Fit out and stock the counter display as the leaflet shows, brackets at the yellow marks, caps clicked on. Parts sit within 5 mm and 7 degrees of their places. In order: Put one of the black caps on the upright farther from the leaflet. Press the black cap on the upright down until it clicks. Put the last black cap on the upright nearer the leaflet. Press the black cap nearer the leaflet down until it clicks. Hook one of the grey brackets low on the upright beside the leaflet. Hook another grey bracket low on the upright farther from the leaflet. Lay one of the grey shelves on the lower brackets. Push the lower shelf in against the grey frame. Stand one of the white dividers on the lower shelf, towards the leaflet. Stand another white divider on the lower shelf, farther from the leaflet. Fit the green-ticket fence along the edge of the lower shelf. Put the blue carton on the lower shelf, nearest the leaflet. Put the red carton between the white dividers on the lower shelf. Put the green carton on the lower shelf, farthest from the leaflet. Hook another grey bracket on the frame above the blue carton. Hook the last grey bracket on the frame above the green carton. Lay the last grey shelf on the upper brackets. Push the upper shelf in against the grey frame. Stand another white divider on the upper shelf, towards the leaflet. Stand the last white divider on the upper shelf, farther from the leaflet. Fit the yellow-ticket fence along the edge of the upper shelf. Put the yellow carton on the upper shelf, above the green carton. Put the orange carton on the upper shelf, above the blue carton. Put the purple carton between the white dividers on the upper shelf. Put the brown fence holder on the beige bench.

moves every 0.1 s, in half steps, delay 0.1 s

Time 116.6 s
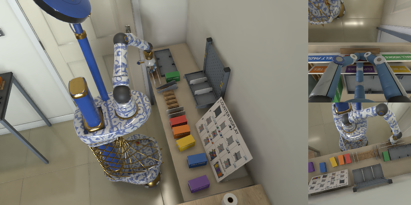C552 R471843599500600500531500595000t500494645i505503645m491505646e434725552

R502464498
R508450490
R518442480
R535446459e505458470
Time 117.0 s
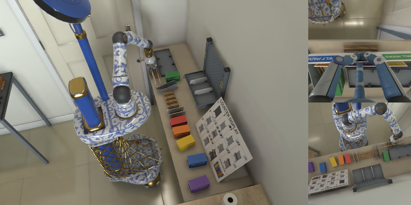C552 R472835598500600500531500595000t500494645i505503645m491505646e434721549

R553452439
R563456429
R567456423
R565458425
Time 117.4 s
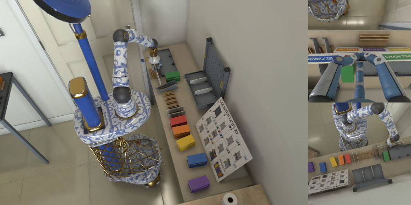C552 R483825585500600501531499595000t500494645i505503645m491505646e438712542

R565458425498500498500
R565458425e521470462
R565456425e521474462
R563458425e523476464
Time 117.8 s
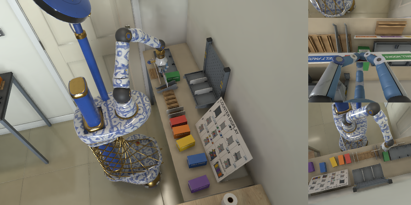C552 R497817569500600501531499595000t500494645i505503645m491505646e444704533

R565458425
R565458425
R565460425
R567466423
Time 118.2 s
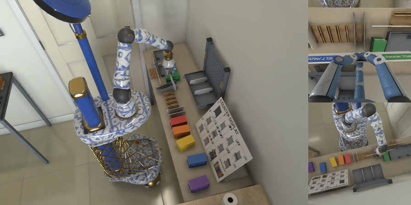C552 R510808554500600501531499595000t500494645i505503645m491505646e449699525

R567474423
R569482421e532502483
R569488419e536506489
R569496419
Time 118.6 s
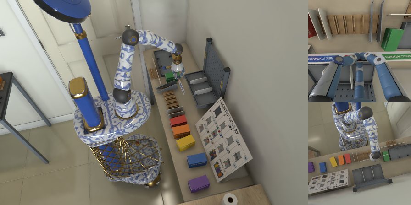C552 R524803537500600501531499595000t500494645i505503645m491505646e456697519

R571502419
R569508435
R563512455
R550512481
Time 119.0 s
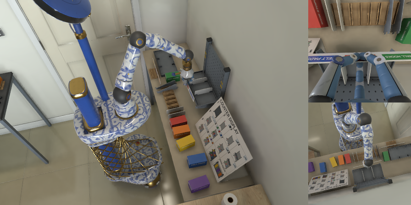C552 R538804523500600501531499595000t500494645i505503645m491505646e466700516

R536512497
R518506504
R506502502
hold
